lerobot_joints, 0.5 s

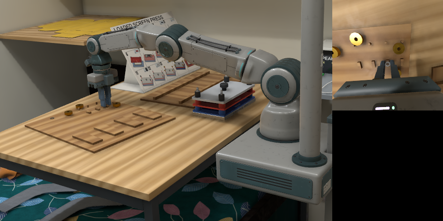R joints -5 71 -16 32 15 79 4, 780 4 866, 0 0 -100, -14 -99 0, 15. Torso joints 481. Base. Camera -539 1342 1461, 58 -75 -33, -80 -59 -7
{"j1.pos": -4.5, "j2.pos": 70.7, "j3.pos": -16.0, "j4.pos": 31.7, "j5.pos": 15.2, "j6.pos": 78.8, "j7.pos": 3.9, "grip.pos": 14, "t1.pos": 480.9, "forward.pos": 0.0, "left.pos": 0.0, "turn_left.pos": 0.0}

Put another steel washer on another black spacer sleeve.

{"j1.pos": -4.9, "j2.pos": 51.6, "j3.pos": -17.0, "j4.pos": 64.4, "j5.pos": 14.3, "j6.pos": 66.0, "j7.pos": -0.8, "grip.pos": 0, "t1.pos": 480.9, "forward.pos": -0.2, "left.pos": 0.0, "turn_left.pos": 0.0}
